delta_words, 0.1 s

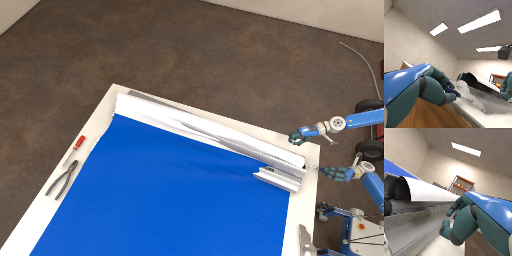R 535 1094 588, -54 81 -24, -84 -54 7, 2, tips 18 34 106, 18 60 108, 7 43 74. L 700 1138 464, -94 16 30, 34 48 81, 8, tips 15 -36 125, 24 -59 125, 7 -57 125. Base. Camera 1161, 3 85 52, 100 -4 0

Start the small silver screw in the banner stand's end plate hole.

R right 0t500499500i500500500m500500500 L right 1 down 1 near 1 tipaway 0 close 8t502491497i499506498m500501499
